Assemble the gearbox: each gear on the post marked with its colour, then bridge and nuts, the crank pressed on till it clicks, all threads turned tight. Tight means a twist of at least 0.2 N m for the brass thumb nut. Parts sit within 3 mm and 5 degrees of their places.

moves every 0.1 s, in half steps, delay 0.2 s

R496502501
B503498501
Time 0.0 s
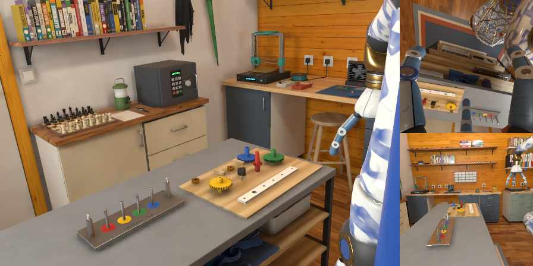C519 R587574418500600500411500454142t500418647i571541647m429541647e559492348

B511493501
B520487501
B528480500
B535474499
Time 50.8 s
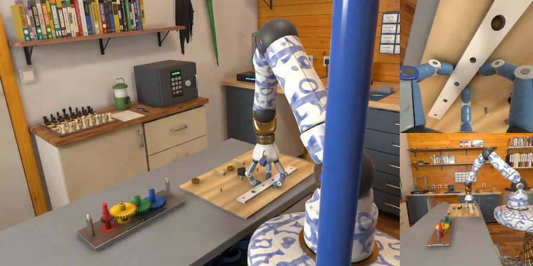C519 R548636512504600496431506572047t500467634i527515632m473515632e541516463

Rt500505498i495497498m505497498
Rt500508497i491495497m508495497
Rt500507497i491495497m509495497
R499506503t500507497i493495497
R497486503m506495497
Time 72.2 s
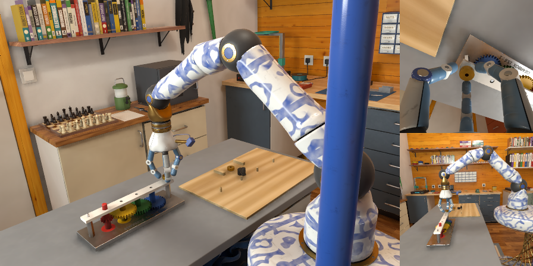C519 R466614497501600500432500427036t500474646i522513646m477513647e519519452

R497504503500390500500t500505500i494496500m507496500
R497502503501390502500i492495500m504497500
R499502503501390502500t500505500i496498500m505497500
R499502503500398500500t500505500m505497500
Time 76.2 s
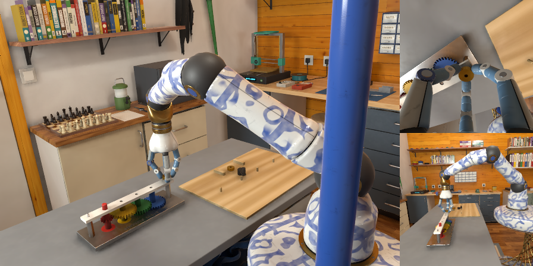C519 R466615497500600501594501467024t500480646i517510646m482511647e498528431

R497500503502390499500t500496500i503502500m497502500
R499500503500390500500t500498500i504502500
R497500505500388500500t500498500m498502500
R497502505500388500500i503501500
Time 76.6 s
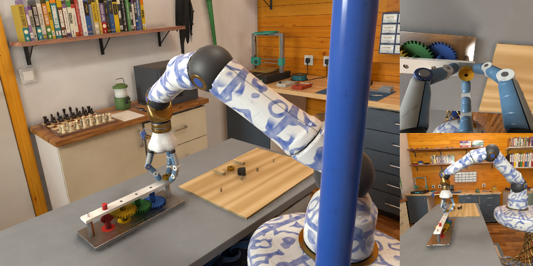C519 R466614496500600501592500540031t500476646i519512646m479511647e502525434

R499502503500390500500e530466495
R499502503500392500500t500499500
R497502503500392500500
R497502505500390500500
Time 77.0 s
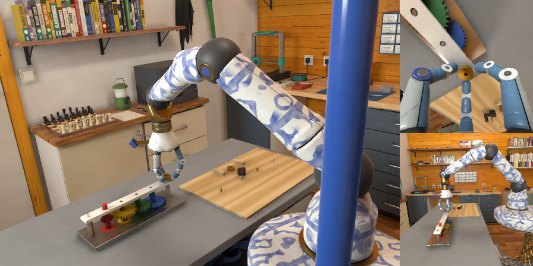C519 R466614496500600500531500595035t500475646i522513646m478513647e506522438

R497502503500390500500
R497502503500390500500
R497502503500388500500
R499502503500388500500
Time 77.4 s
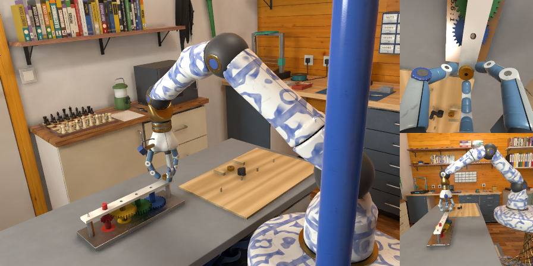C519 R466614496500600500451500587036t500474646i522513646m478513647e511520442

R499502503500390500500
R497504503500390500500e526476496
R497504503500390500500
R497504503500390500500
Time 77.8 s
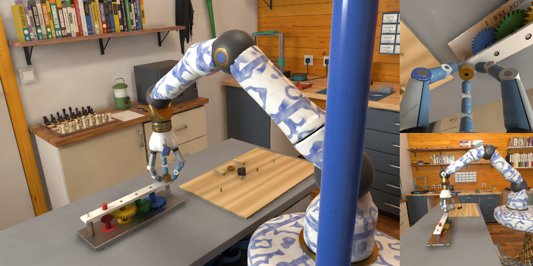C519 R466614497500600500402500521036t500474646i522513646m478513647e515519447

R499502504500390500500
R499504503500390500500
R497504503500390500500
R497504503500390500500
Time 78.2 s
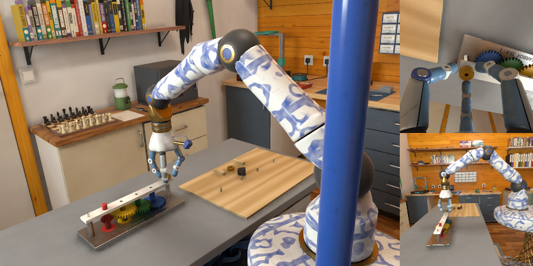C519 R467614497500600500419500442036t500474646i522513646m478513647e518519451

R497504503501390502500t500502500i498499500m503498500
R499504503501390502500t500507500i493496500m505497500
R499502503500390500500t500509500i494497500e526478496
R497502503500390500500t500504501m505497500
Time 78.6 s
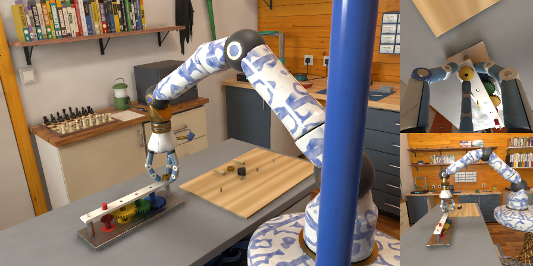C519 R466615497500600500489500401033t500475646i522513646m479512647e522520456

R497504503500398500500t500499500i498499500m503499500
R499504503501434502500t500503498i495496498m505497498
R497502503t500508496i491493495m509495495
Rt500509496i491493494m510495494
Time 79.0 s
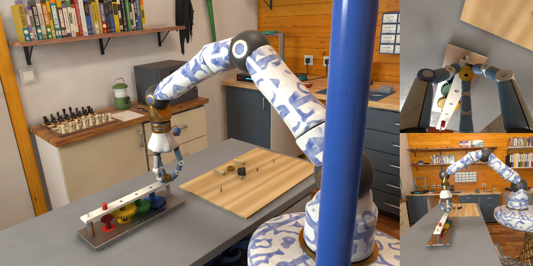C519 R466615497501600500561500421025t500479647i517511647m482510647e525521459

Rt500507497i493495496m508497496
R497500503500500500500t500506498
Ri493494497
R497500503500526500500
R497502503499570498500
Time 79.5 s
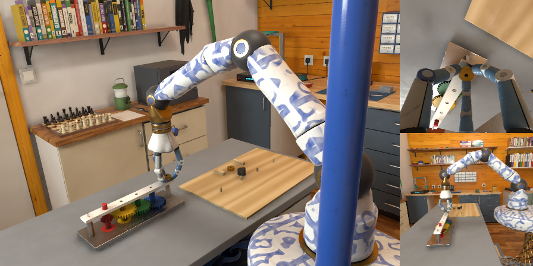C519 R466615497500600500564500423022t500481646i516510646m484509646e526521460

R497502503497600499500
R499502503498608501500t500507497i490494495m508494496
R499502503500610500500t500508496i488494494m508493495
R497502503499610498500t500509496m509492495
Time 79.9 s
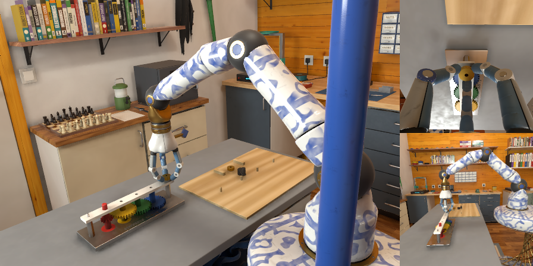C519 R466615497500600500514500401022t500481646i517509647m484510646e524520458

R497502503497610499500
R497502503498610501500i489493494
R497500503500612500500e492474456
R497500503499610498500
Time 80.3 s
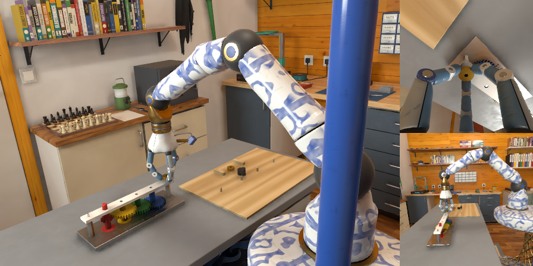C519 R466615497500600499437500423022t500481646i516509646m484509646e520520454

R497502503499610498500
R497502505500610500500
R497502505500610500500
R497502503498610501500
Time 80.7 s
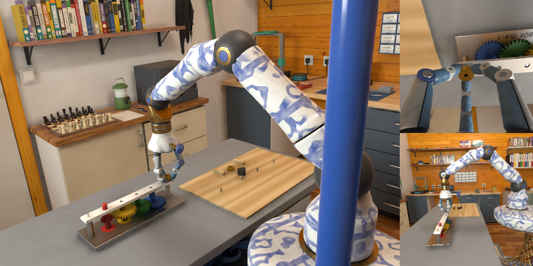C519 R466615497500600500400500495022t500481646i516509646m484509646e516520449

R497502503498610501500
R497502505500612500500
R497502505499612498500e490484455
R497502503500610500500
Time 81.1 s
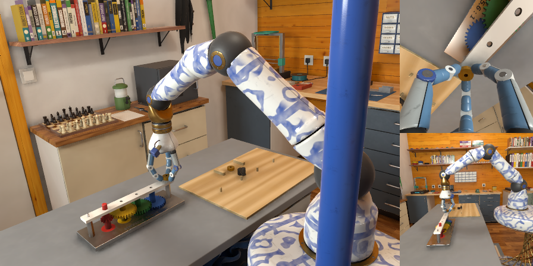C519 R466615497499600500429500571022t500481646i516509646m484509646e513520445

R497502503500610500500
R497502505500612500500
R497502505500610500500
R497502503500610500500
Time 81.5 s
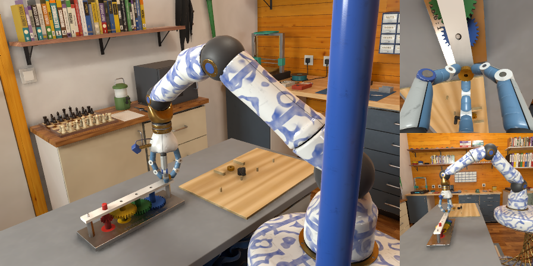C519 R466615497499600500506500600022t500481646i516509646m483509646e508521440

R497502503500612500500
R497502505500610500500e488492456
R497502505500610500500i491493495
R497502503500612500500
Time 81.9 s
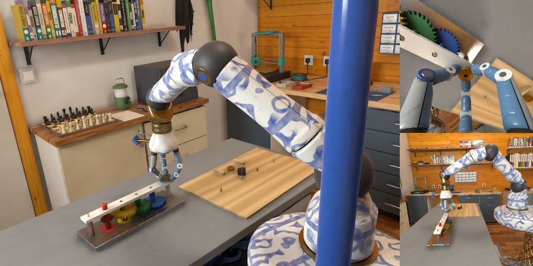C519 R466615497500600500578500563022t500481646i516509646m483509646e504523436

R497502503500610500500t500505498i495496498m505497498
R497502505500610500500t500499500i499500500m500499500
R495502506i501500500m499500500
R495500506499472498500t500498500i501501500m499500500
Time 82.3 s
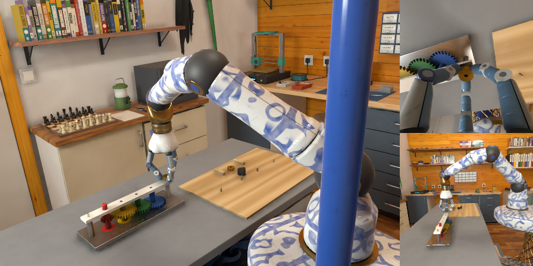C519 R466615496500600501599500484022t500481646i516509646m483509646e500527432

R497500503499410498500t500498500i502501499m498500499
R499500503500392500500t500497500i502501499m498501499e528460489
R499500503502388499500t500497500i503501499m497502499
R497500503502388499500t500497500i503501500
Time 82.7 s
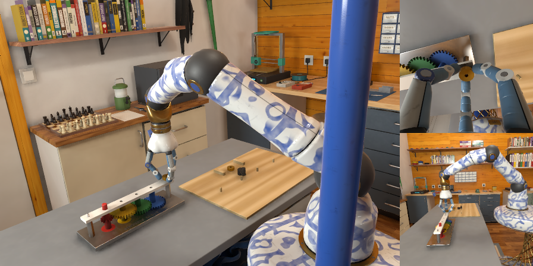C519 R466615497500600500600500510027t500478646i518511646m480510646e500527432

R497500503500388500500i503502501m498502500
R499502504500390500500m499501501
R497502505500390500500t500499500m500501501
R497502503500390500500
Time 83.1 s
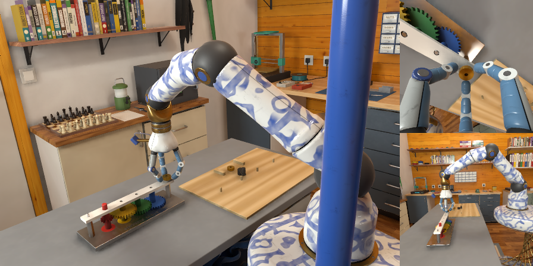C519 R466614497500600501559499581034t500475646i521512646m478512646e504523436

R497502503500390500500i501500500
R497502503500390500500
R497502505500390500500
R499502503500390500500e528474497
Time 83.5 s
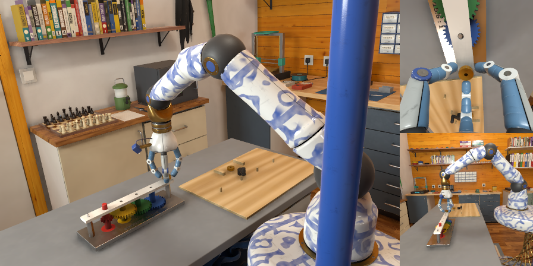C519 R466614497499600501480499598035t500474646i522513646m478513647e509521440

R499502503500390500500
R497502503500388500500
R497502505500390500500
R497504503500392500500
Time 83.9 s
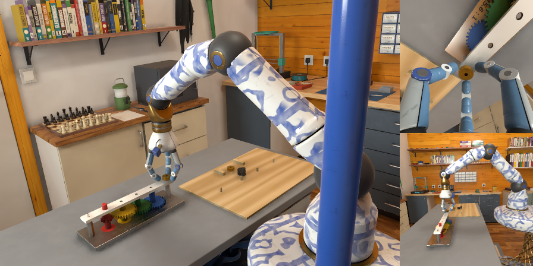C519 R466614496499600500413499550036t500474646i522513646m478513647e513520444

R496504501500390500500
R499504503500390500500
R499504503500390500500
R497504503500390500500
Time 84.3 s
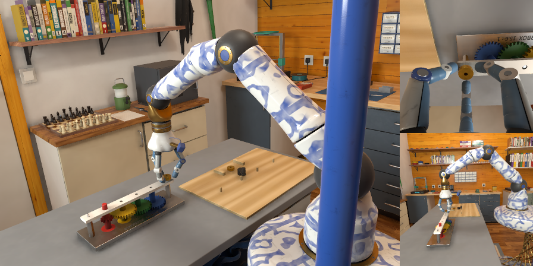C519 R466614496500600499405500470036t500474646i522513646m478513647e517519449

R497504503500388500500e524478497
R497504503500388500500
R497502503501390502500t500505500i496498500m505497500
R499502503501392502500t500510500i491495500
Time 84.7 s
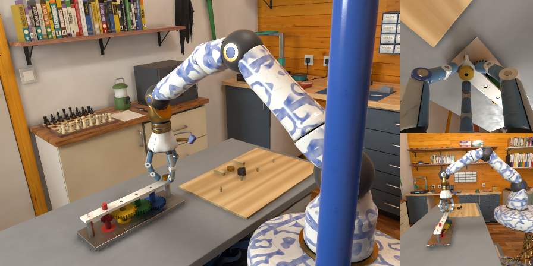C519 R466615497501600499459500409036t500474646i522513646m478513647e520520454

R499502503500390500500t500504500i496498500m505497500
R497504503500388500500t500505500i496498500m505497500
R497504503501414502500t500502499i498499499m503498499
R497502503501460502500t500506497i493495496m507496496
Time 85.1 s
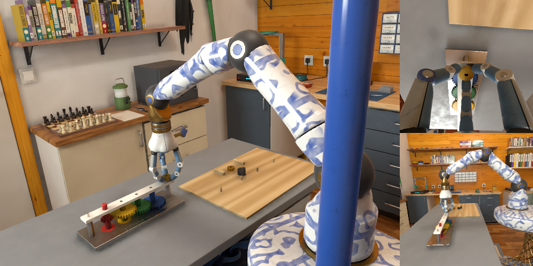C519 R466615497501600500540499408025t500480647i517510647m482510647e524521458

R497502503500490500500t500509496i489491494m512494494
R497502503t500507497i492493496m508497496
hold
R497502503500526500500
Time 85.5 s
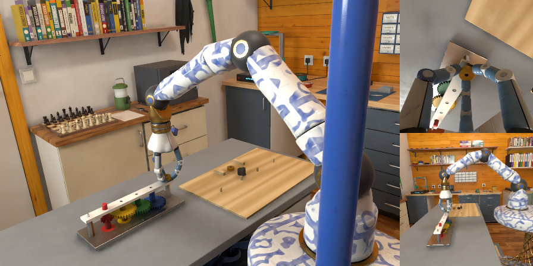C519 R466615497501600500564500423022t500481646i516510646m484509646e526521460

R497502503500570500500
R497502503500600500500t500507497i491494496m507495496
R497502505498608501500t500508497i489495495m508494496
R499502504497610499500t500509496i487494494m509493495e493472458
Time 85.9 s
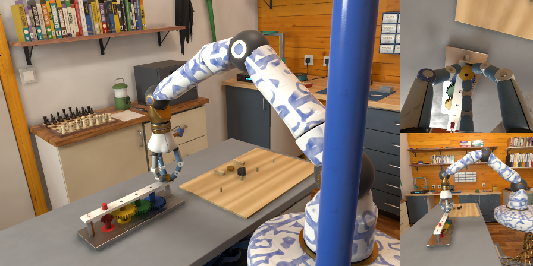C519 R466615497501600500535500406022t500481646i518509646m485510646e525521459

R499502503497610499500m509492495
R497502503499612498500
R497502503500612500500t500509496
R497502503500610500500
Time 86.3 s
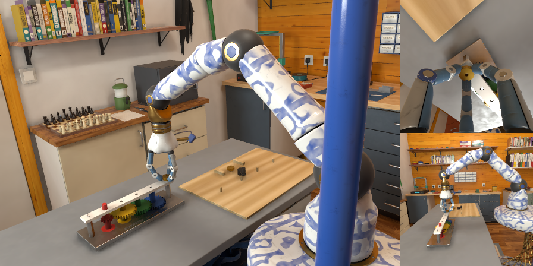C519 R466615497500600499454499411021t500481646i517509646m484509646e521520454

R497502503500610500500
R497502503497610499500
R497502503497610499500
R497502505500610500500
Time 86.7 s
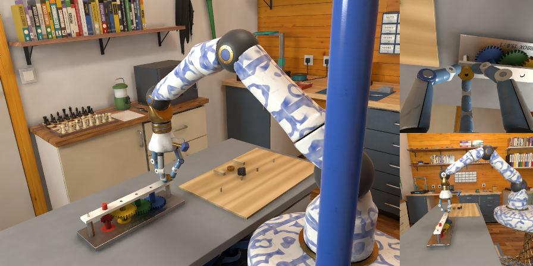C519 R466615497500600500403500475021t500481646i517509646m484509646e517519450

R499502503500610500500
R499502503500610500500e492480454
R497502503500612500500
R497502503500610500500
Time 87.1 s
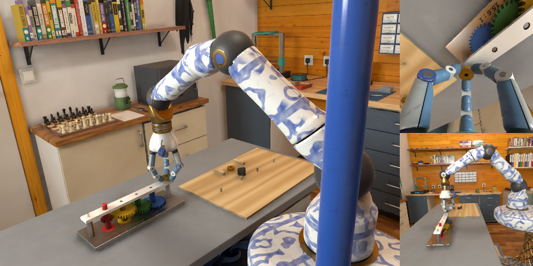C519 R466615497499600500416499555021t500481646i517509646m484509646e514520446

R497502505498610501500
R497502503498610501500
R497502503499610498500
R497502503499610498500
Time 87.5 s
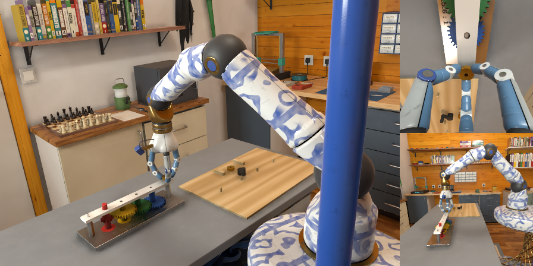C519 R466615497499600500485500599021t500481646i516509646m484509646e509521441

R497502503500610500500
R497502503500612500500e487490454
R497502503500610500500
R495502506500610500500
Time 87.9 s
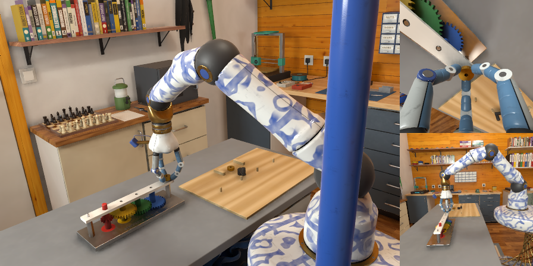C519 R467615496500600500563500577021t500481646i516509646m484509646e505523437

R497502505500612500500
R497502505499610498500t500505498i494497497m505496497
R495502506500610500500t500499500i500499500m501500500
R495502506500562500500i501500500m499500500
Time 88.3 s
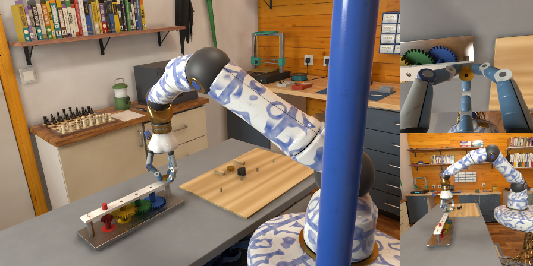C519 R466615496500600500600500505021t500481646i516509646m484509646e500526433

R497500503500472500500t500498500i502501500m499500500
R497500503499410498500t500498500m498499500e523466486
R499500503501390497500t500497500i502501500m498501499
R497502503502388499500t500496500i504502500m496503499
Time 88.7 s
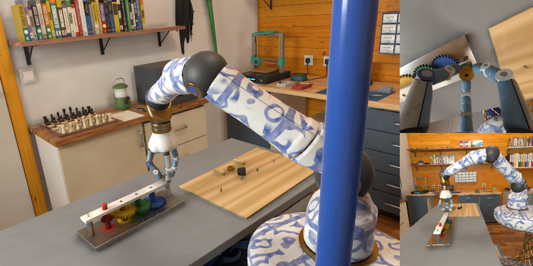C519 R466615496500600500599500489026t500480646i518510647m481510647e499528431

R499502504500388500500t500496500m497503500
R499500504500388500500i503502500
R497500503500390500500
R497502503500390500500
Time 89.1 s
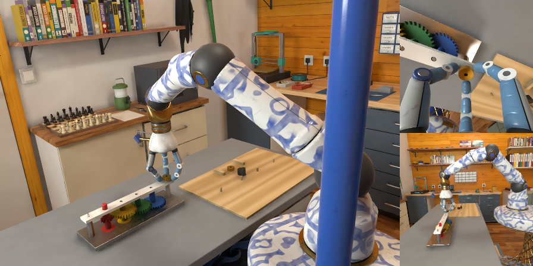C519 R466615497500600501575499567034t500475646i522512646m478513646e503524435

R497502505500390500500
R497502505500390500500
R497502503500390500500e528470497
R499502503500390500500
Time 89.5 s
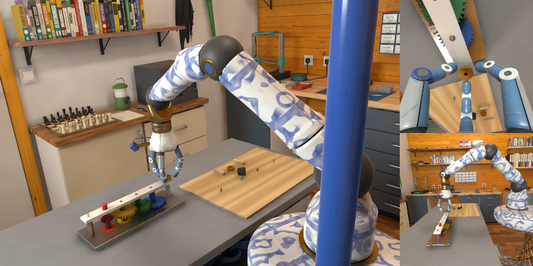C519 R466614497500600501500499600036t500474646i523513647m478513647e508521439

R499504503500388500500
R497502505500390500500
R497502503500390500500
R497502503500390500500
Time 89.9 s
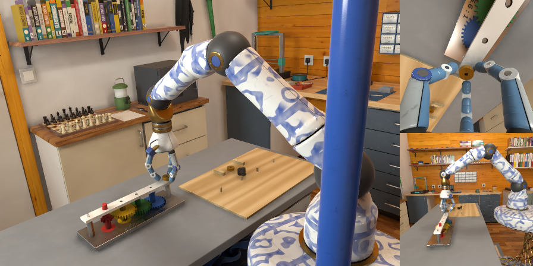C519 R466615497499600500426499567036t500474646i523513647m478513647e512520443

R497502503500390500500
R497504503500388500500
R499504503500390500500e526478496
R499504503500390500500
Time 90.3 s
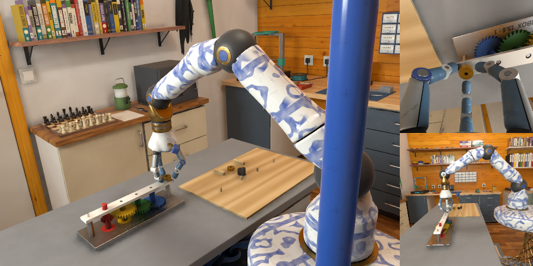C519 R466614497499600500400499490036t500474646i523513647m478513647e516519448

R497504503500390500500
R497504503502390499500
R499504503502390499500
R499502503500390500500t500505500i495497500m504497500
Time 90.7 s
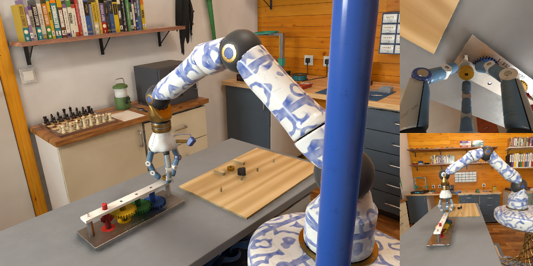C519 R466615497500600499441500419036t500474646i523513647m478513647e519520452

R497502503500390500500t500510500i491495500
R497504503501390502500t500504500i496498500m504497500
R499504503501390502500t500505500i495497500m505497500
R499502503500414500500t500499500i500500499m505498500
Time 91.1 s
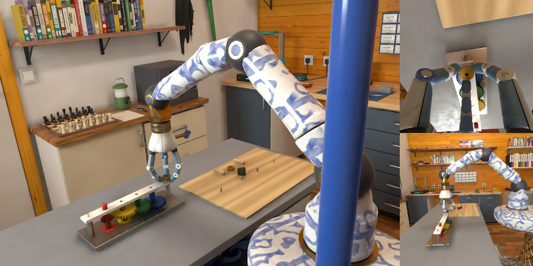C519 R466615497501600500520500402026t500480647i518510647m481511647e523520457

R497502503500458500500t500503499i496497498m503499499
Rt500506497i492495496m507497496
Rt500510496i488492494m510495494
Rt500509496
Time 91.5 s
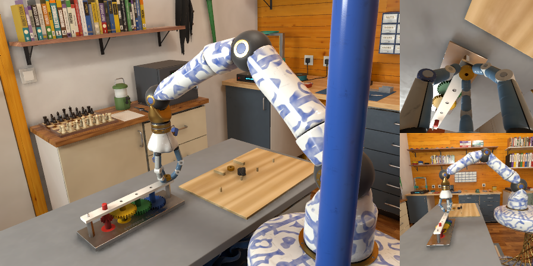C519 R466615497501600501564500423024t500480647i517511647m483509647e526521460

R497502503498524501500e504474473
R497502503497566499500
R497502503499598498500m509494495
R497502503500606500500t500509496i487493494m510494495
R497502503500608500500
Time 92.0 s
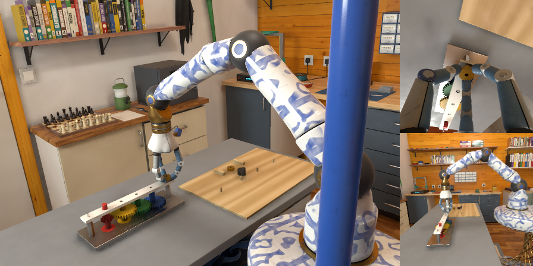C519 R466615497501600500545500411022t500482646i517510646m484509646e524521458

R497502505497608499500
R497502505497608499500
R497502503500606500500
R497502503500608500500
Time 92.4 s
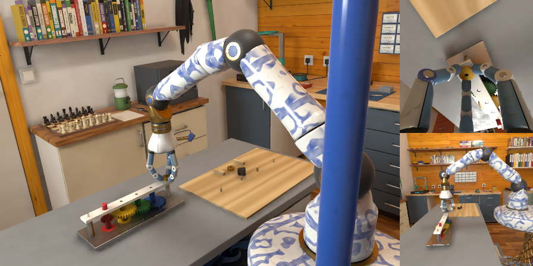C519 R466615497500600499466500406021t500482646i516510647m484509646e521520455

R497502503499608498500
R497502505499606498500
R497502505500606500500e493476458
R497502505500608500500
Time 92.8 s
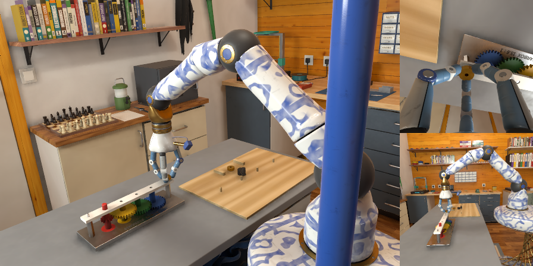C519 R466615497500600499408500460021t500482646i516510647m484509646e518520451

R497502505500608500500
R497502505500608500500
R497502505500608500500
R497502505500584500500m509494495
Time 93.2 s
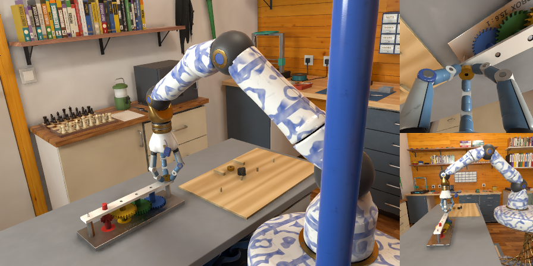C519 R466615497500600500408500539021t500481646i517509647m484509646e514520446

R497502505500540500500
R497502505500510500500
hold
hold
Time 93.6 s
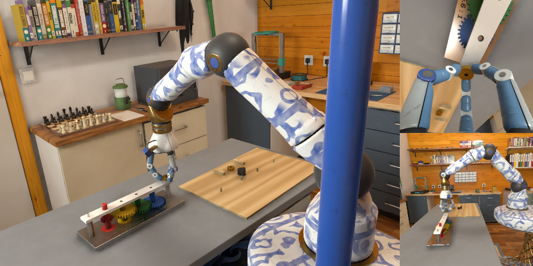C519 R466615497499600500444500583021t500481646i516509647m484508646e511520443

R497502505500512500500t500516492i480489488m517490490
R497502505500526500500t500524486i471484479m526485481
R497502505500536500500t500525486i470483478m527484481
R497502505500540500500
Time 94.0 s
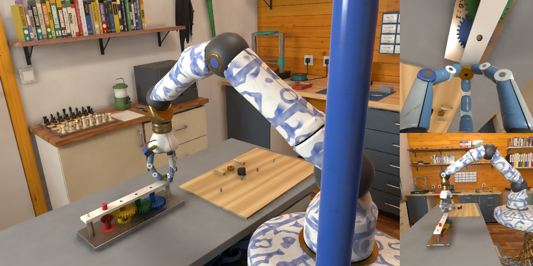C519 R466615497499600500448500586021t500481646i516509646m484508646e511520443

R497502505500542500500m527485481
R497502505500544500500
R497502505500544500500e500482466
R497502505500544500500
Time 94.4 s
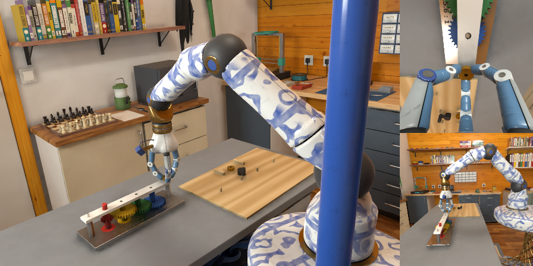C519 R466615497499600500476500597020t500482646i515509646m484508645e510521442

R497502505499544498500
R497502505499546498500
R497502505500544500500
R497502505500544500500
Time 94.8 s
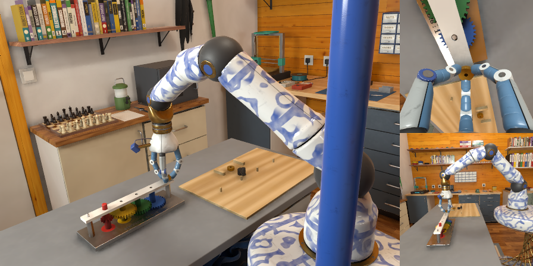C519 R466615497499600500509500600020t500482646i515509646m484508645e507522439

R497500505500544500500
R497500505500544500500
R497502505500544500500
R497502505500546500500
